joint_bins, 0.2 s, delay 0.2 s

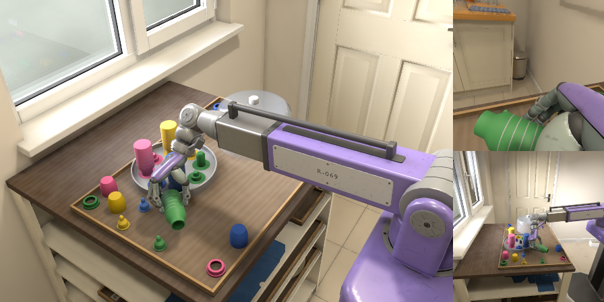R joints 3 83 119 44 -85 -49, 619 118 86, -42 27 -87, 61 79 -5, 46, tips 15 15 122, 21 76 123, 4 76 123, -13 76 120, -27 76 107. Torso joints 688. Base. Camera 37 669 856, 47 -64 -61, -82 -57 -3

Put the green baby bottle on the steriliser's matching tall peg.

128 129 128 128 127 129 85 128 130 128 128 128 128 128 128 128 128 127 127 128 128 128 128 128 128 128
